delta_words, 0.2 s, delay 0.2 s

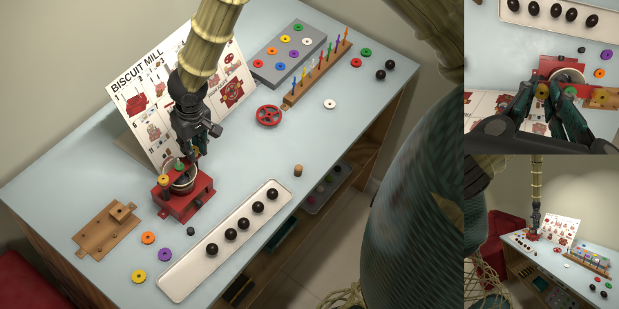R -95 1104 773, -1 100 0, -78 -1 -62, 22. Base. Camera 2062, 0 83 56, 100 0 0

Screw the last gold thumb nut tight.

R right 1 up 1 near 1 ccw 22 open 11 B500500500
